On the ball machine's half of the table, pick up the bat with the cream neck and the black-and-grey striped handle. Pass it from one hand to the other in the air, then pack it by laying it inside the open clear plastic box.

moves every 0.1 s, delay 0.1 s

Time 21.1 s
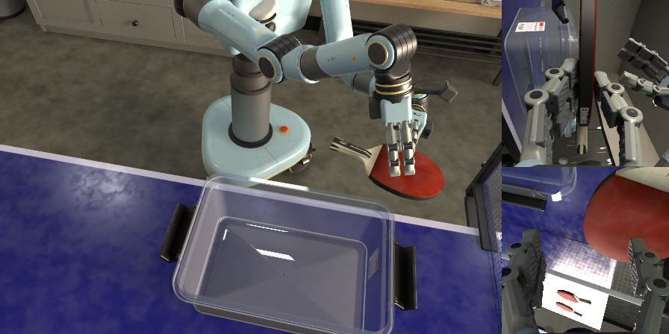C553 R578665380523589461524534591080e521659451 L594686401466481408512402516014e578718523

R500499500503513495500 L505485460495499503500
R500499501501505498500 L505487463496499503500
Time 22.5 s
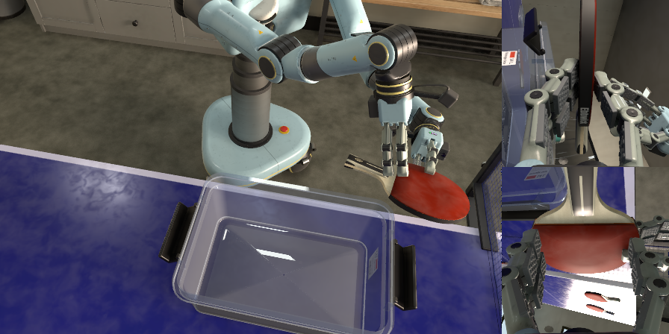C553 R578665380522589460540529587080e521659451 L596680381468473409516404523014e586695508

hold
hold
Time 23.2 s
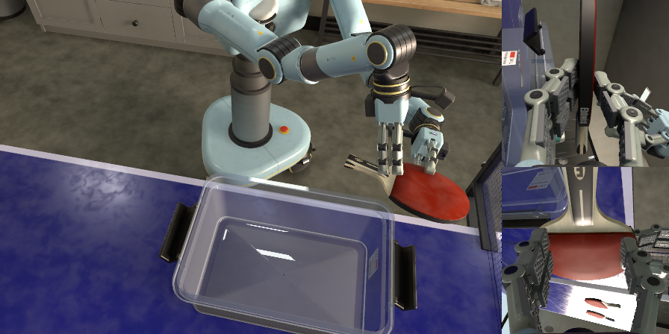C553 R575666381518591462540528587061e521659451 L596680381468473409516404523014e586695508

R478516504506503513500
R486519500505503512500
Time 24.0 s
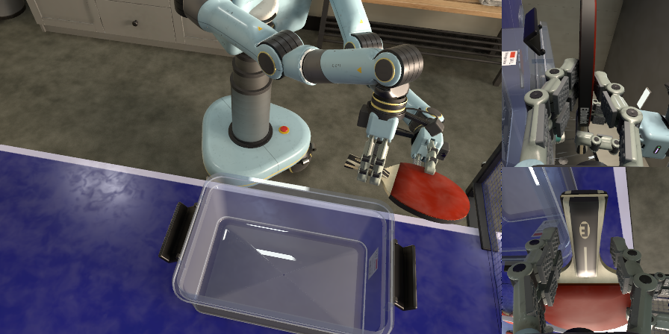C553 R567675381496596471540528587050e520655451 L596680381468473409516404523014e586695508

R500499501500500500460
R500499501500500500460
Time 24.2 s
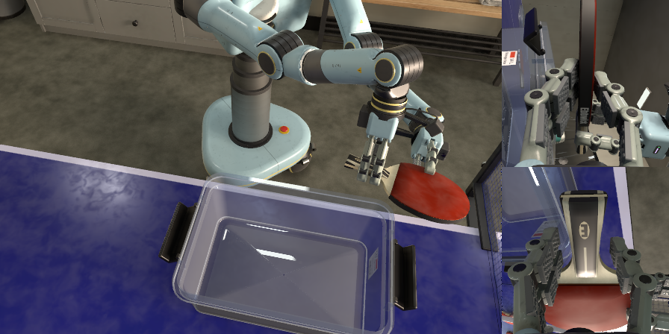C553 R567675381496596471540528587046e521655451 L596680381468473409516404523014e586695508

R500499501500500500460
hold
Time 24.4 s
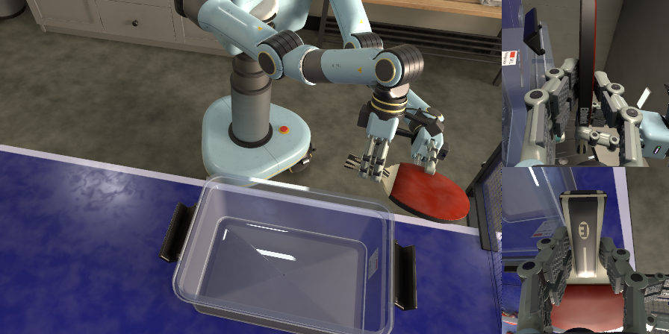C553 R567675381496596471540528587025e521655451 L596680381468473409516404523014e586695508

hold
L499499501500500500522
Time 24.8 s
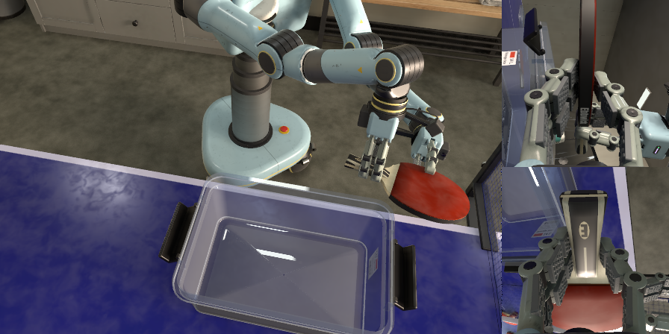C553 R567676381496596471540528587025e521655451 L596679381469473409516404523018e586695508

hold
hold
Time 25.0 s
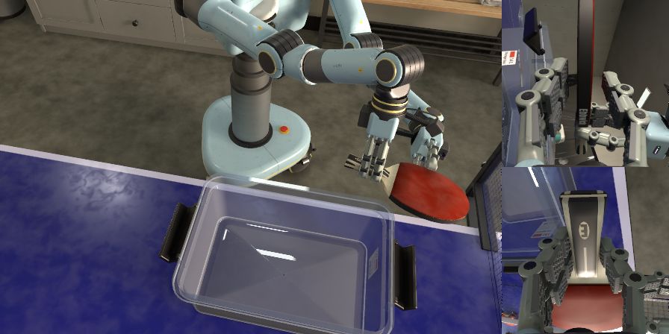C553 R567676381496596471540528587025e521655451 L596679381469473409516404523036e586695508

hold
L501500504499500500534
L503502511
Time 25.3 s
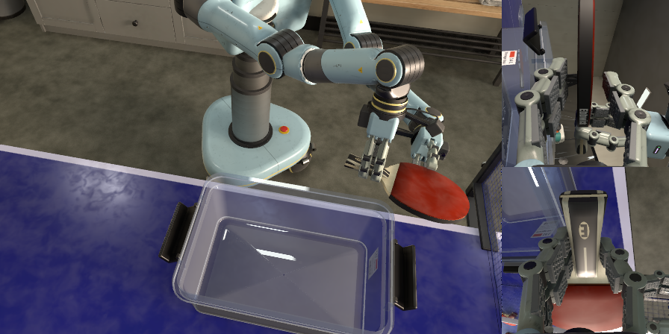C553 R567676381496596471540528587025e521655451 L596679381469473409516404523036e586695508

R496497498 L507506521
R491494494500499499500 L510509531
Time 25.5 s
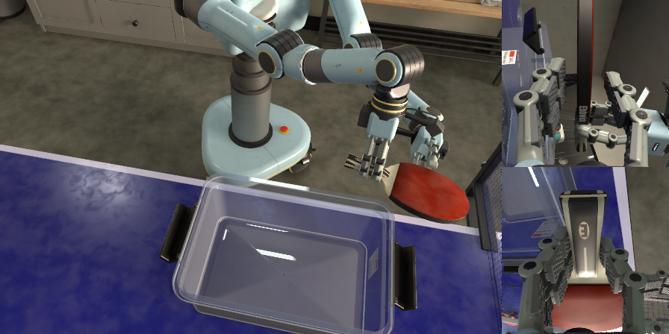C553 R567675381496596471540528587025e521655451 L597680383469472409516404524045e586697509

R481490487500499497500 L510509533500501500500
R471486480501499496500 L508507527
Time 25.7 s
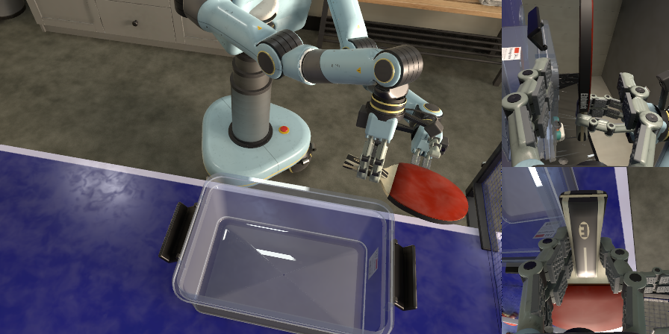C553 R565675380496596471539528588025e520655450 L599682389469472409516404524070e585704514

R463485475501499496500 L504503517
R459484473501498497500
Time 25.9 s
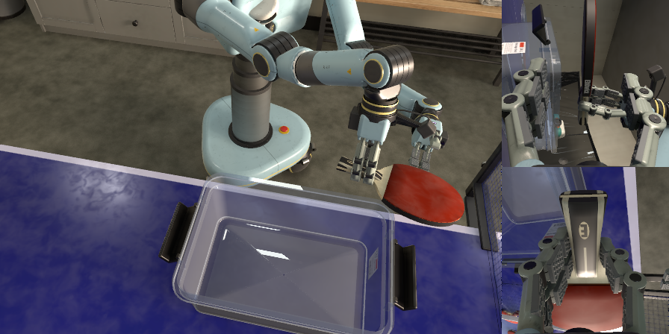C553 R560673376499596472539526588025e516654447 L601683395468472409517404523070e585710518

R457487474500498497500
R455489475500498498500
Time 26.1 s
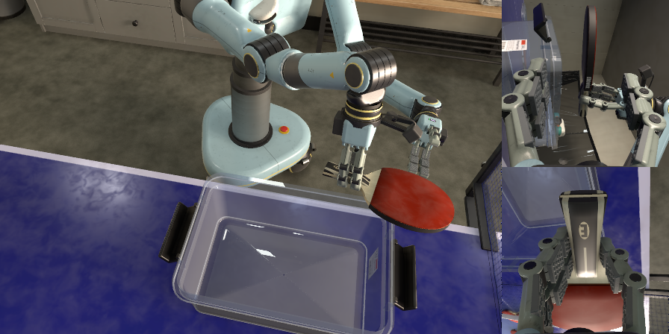C553 R552670371501596473539524589025e511652444 L601684396468472409517404523070e585711519

R454493476500498499500
R453495477
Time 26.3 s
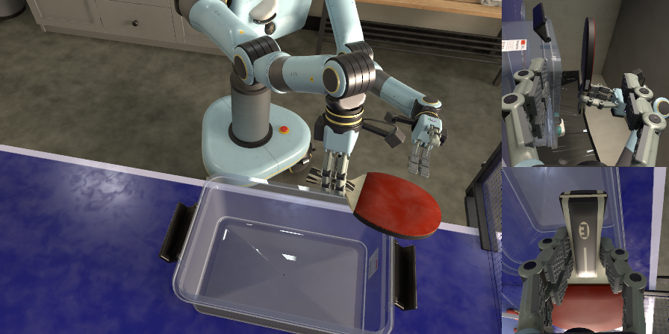C553 R543668366503596474538523590025e506652440 L602684396468472409517404523070e585711519

R452498478500498501500
R451502479500498502500
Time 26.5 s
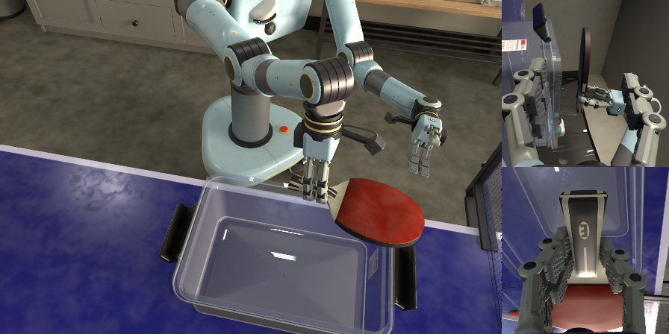C553 R533667361504597474536523590025e500651437 L602684396468472409517404524070e585711519

R452505482500498503500
R454508484500498503500
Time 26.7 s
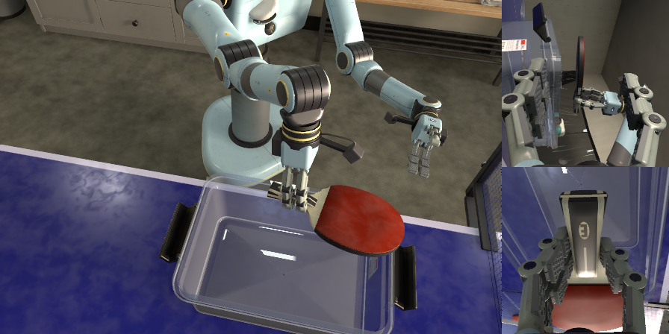C553 R523667356503597475534523591025e495650435 L601684396468472409517404524070e585711519

R461509487500498503500
R471508491499499503500
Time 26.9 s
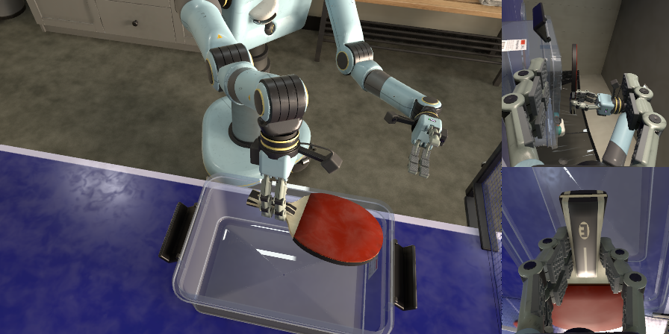C553 R514669353501597475533523592025e490651433 L601684396468472409517404524070e585711519

R483504496
R492500499500500501500
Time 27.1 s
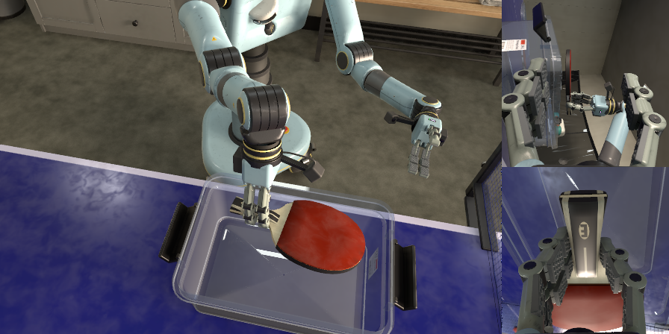C553 R507671351499597475531524592025e487653432 L601684396468472409517404524070e585711519

hold
hold
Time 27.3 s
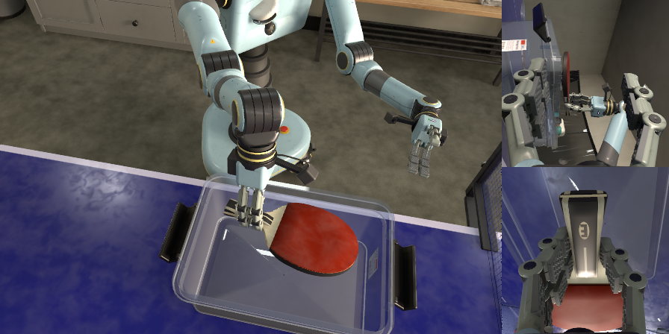C553 R505672350498597475531525592025e486653432 L601684396468472409517404524070e585711519

R501499501
hold
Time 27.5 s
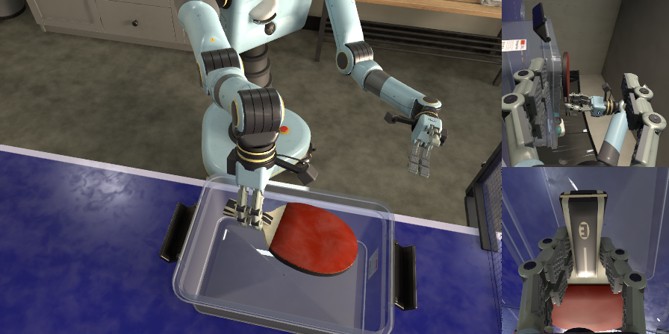C553 R505671350498597475531524592025e486653432 L601684396468472409517404524070e585711519

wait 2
R501499501
hold
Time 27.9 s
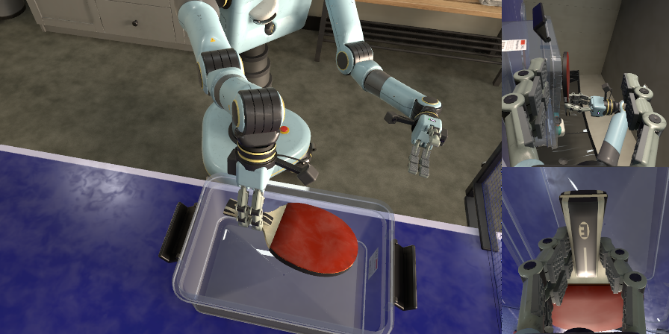C553 R505672350498597475531524592025e486653432 L601684396468472409517404524070e585711519

hold
hold
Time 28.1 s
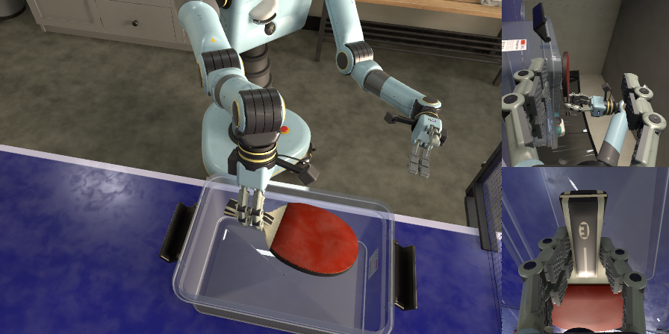C553 R506672350498597475531524592025e486653432 L601684396468472409517404524070e585711519

R499507502500500500500
R500516503501501501500
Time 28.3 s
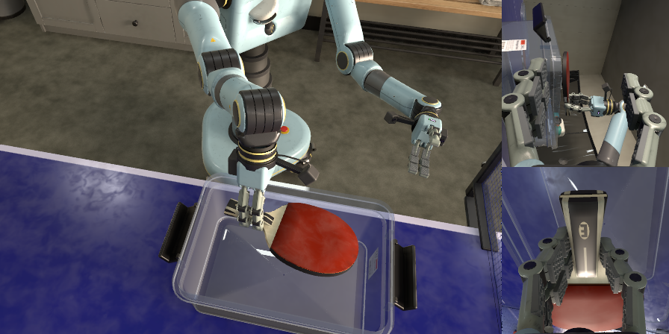C553 R506672350498597475531524592025e486653432 L601684396468472409517404524070e585711519

R500531505503502502500
R501539507504502502500
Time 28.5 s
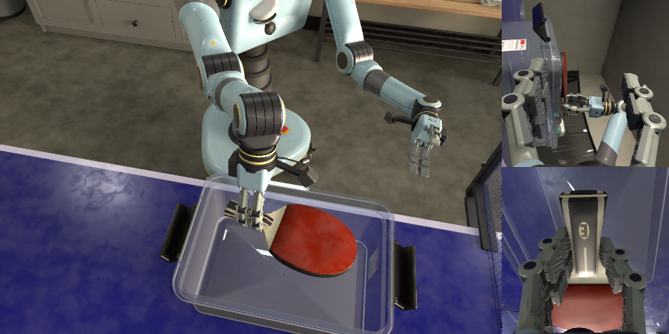C553 R506675351497597476531524592025e486656432 L601684396468472409517404524070e585711519

R501547509504503503500
R501549508505503503500
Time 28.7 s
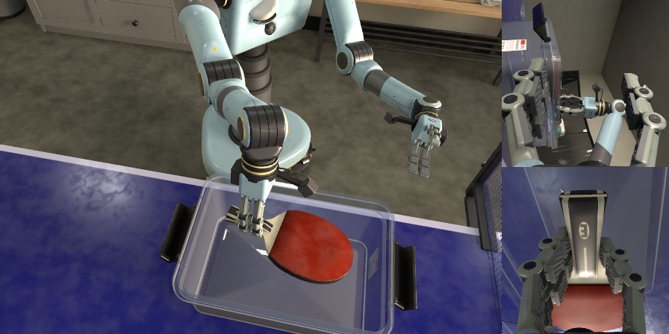C553 R506683352494598479532522592025e486662432 L601684396468472409517404524070e585711519

R499550506506502499500
R497548503506501494500
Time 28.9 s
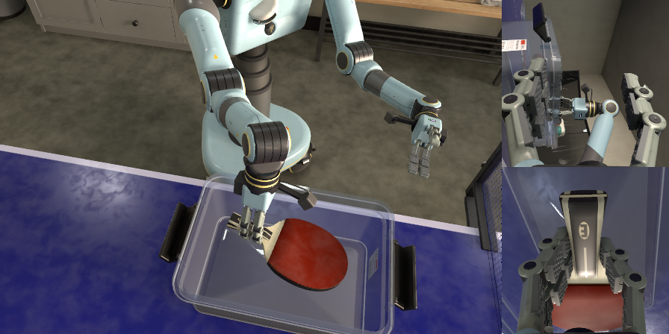C553 R506693354491598482534520592025e487668433 L601684396468472409517404524070e585711519

R496541501506501490500
R497531500506501489500
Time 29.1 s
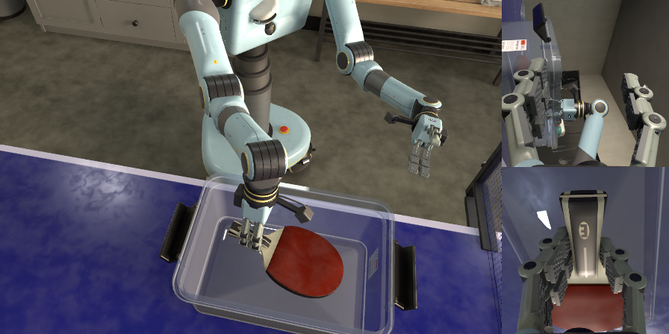C553 R506704354494599487535514593025e485673433 L602684396468472409517404524070e585711519

R498519500504500490500
R499512500503500493500
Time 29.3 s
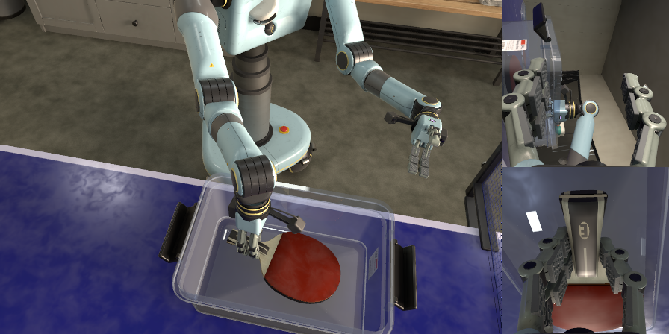C553 R505711354501600491536507593025e482674433 L601684396468472409517404523070e585711519

R499507500502500494500
R499505500502500495500
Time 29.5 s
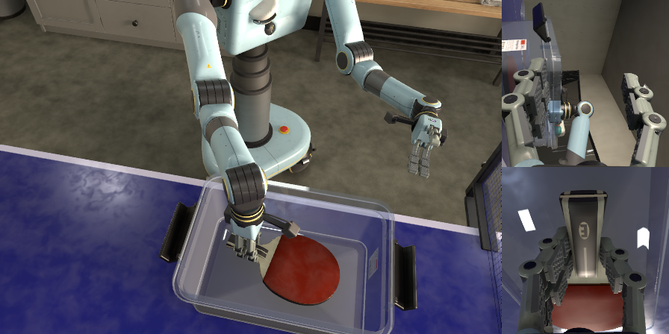C553 R505714354507600494536503593025e480675433 L601684396468472409517404524070e585711519

hold
R500500500
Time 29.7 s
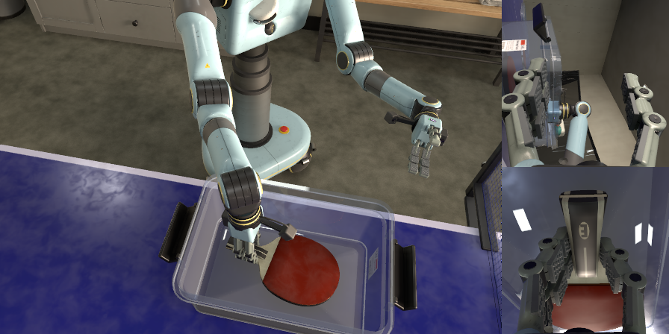C553 R504715354510599496537500593025e479674432 L601684396468472409517404524070e585711519

hold
hold
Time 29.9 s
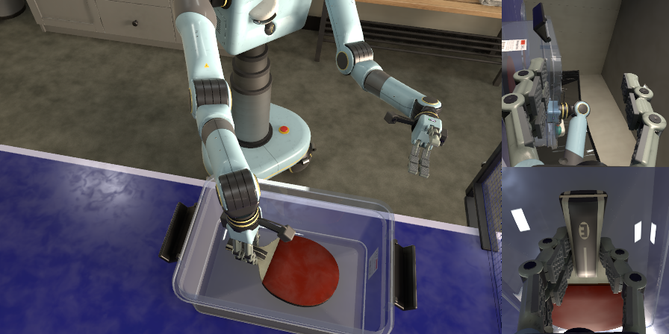C553 R505716354511599496537500593025e479674432 L601684396468472409517404524070e585711519

R500499500500500500519
hold
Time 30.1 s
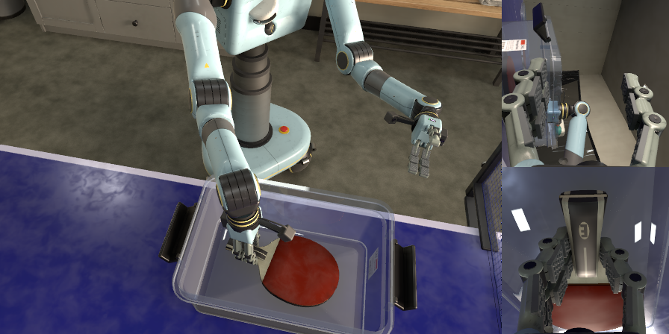C553 R504716354511599496537500593025e479674432 L601684396468472409517404524070e585711519

hold
hold
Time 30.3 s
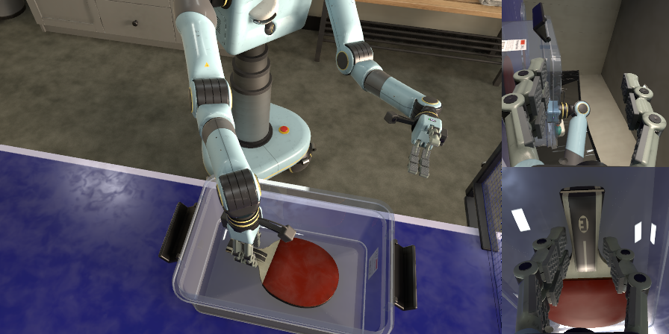C553 R505716354510599496536500593043e479673432 L601684396468472409517404524070e585711519

R500498501
R500492501
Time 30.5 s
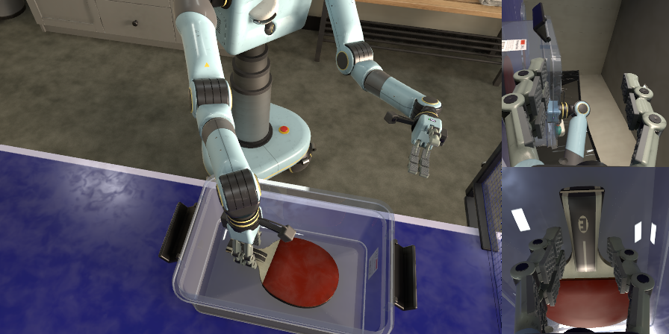C553 R505716354511599496536500593044e479674432 L601684396468472409517404524070e585711519

R500483501
R500469500499500499500
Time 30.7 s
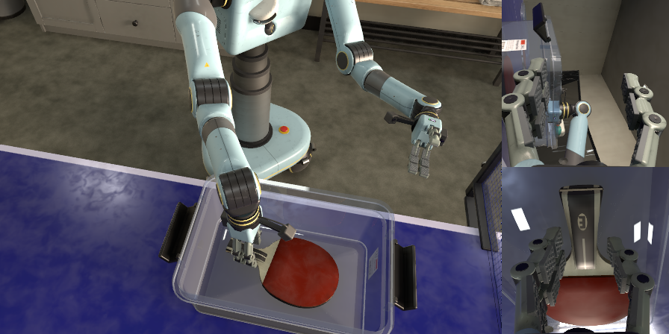C553 R505714354511599496537500593044e479673432 L601684396468472409517404524070e585711519

R500458499498500499518
R500451498496500499500
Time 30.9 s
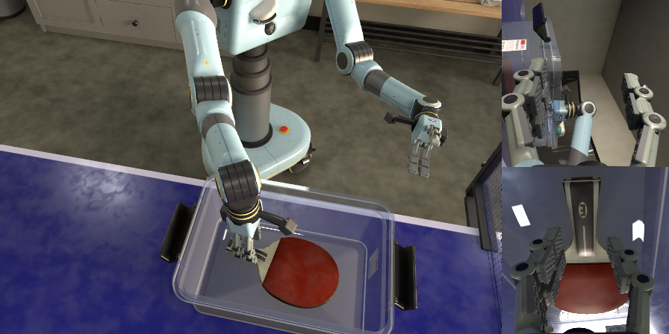C553 R505707354511599495537501593044e479671432 L601684396468472409517404524070e585711519

R500450498495500499500
R500449498495500499500
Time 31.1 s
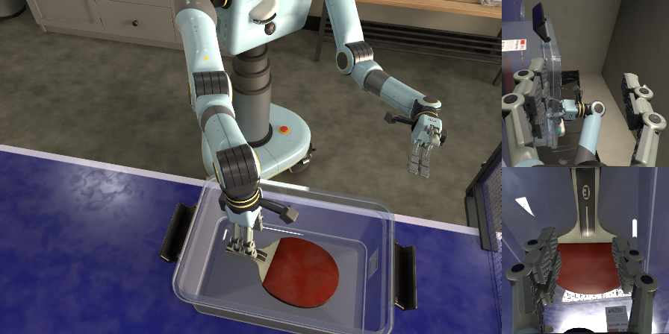C553 R505697354512599492537503593059e479667431 L601684396468472409517404524070e585711519

R500448497495500499500
R500450498495500499500
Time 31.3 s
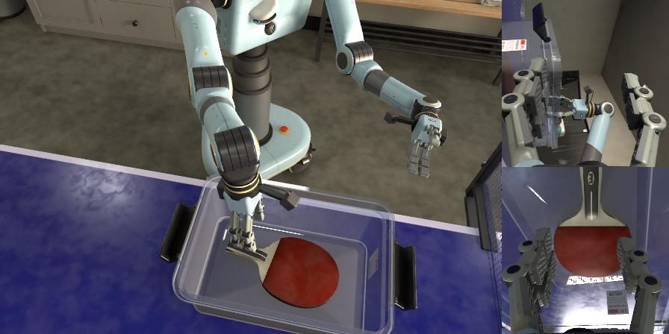C553 R505687353513599488537506593062e480663431 L601684396468472409517404524070e585711519

R500454498495500499500
R500464498496500499500
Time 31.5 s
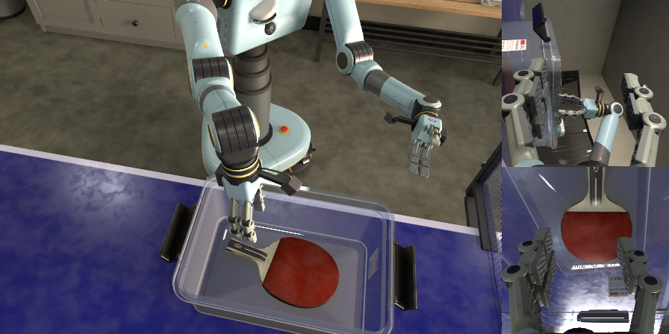C553 R505677352513598485537509593062e480657431 L601684396468472409517404524070e585711519

R501475499
R500487500
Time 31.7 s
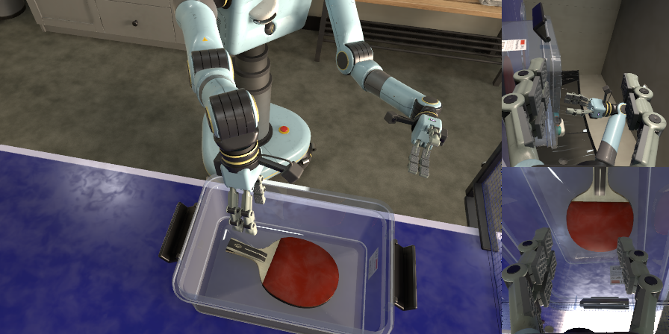C553 R505670352514597482537512592062e481652431 L601684396468472409517404524070e585711519

R500495500499500500500
hold
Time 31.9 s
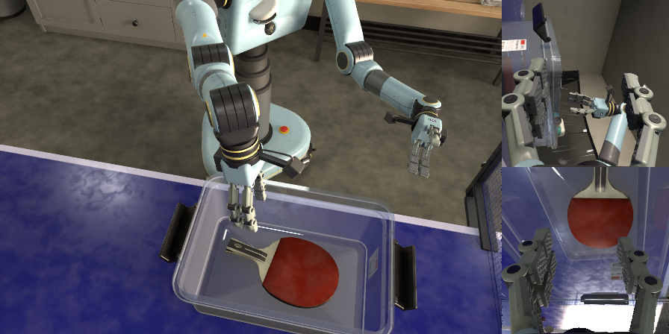C553 R505668352514597482537512592062e481648431 L601684396468472409517404524070e585711519

hold
hold
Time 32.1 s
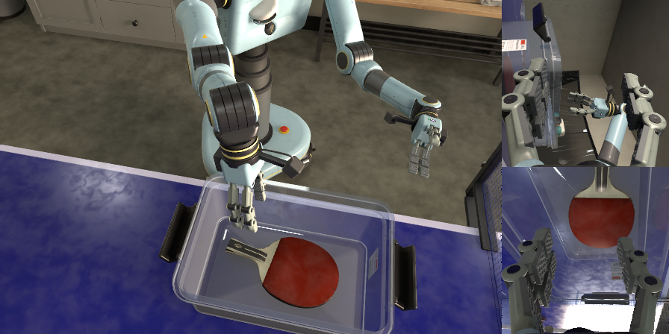C553 R505668352514597481537512592062e481649431 L601684396468472409517404524070e585711519

hold
hold
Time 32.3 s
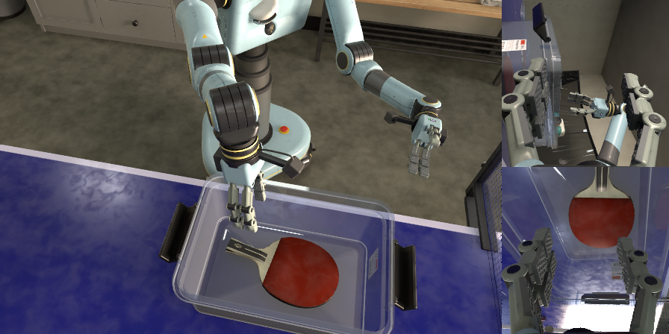C553 R505668352514597481537512592062e481649431 L601684396468472409517404524070e585711519

hold
hold
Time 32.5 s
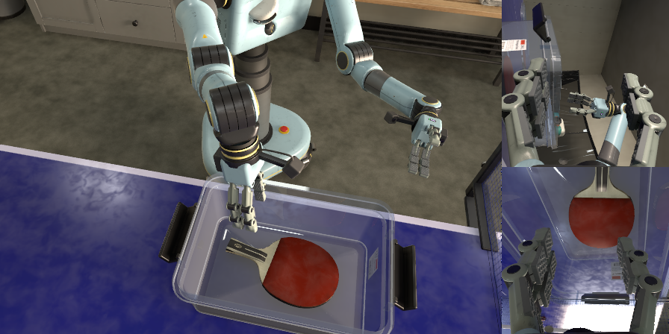C553 R505668352514597481537512592062e481649431 L601684396468472409517404524070e585711519

hold
hold
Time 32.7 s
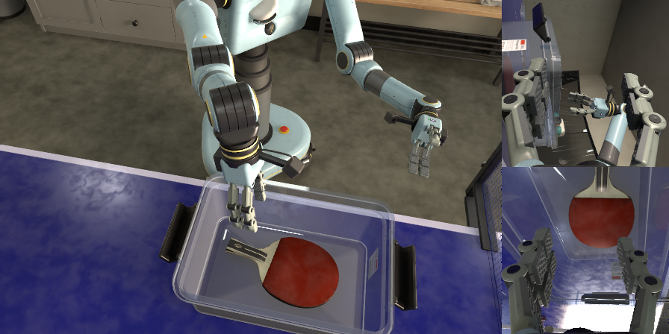C553 R505668352514597481537512592062e481649431 L601684396468472409517404524070e585711519

done
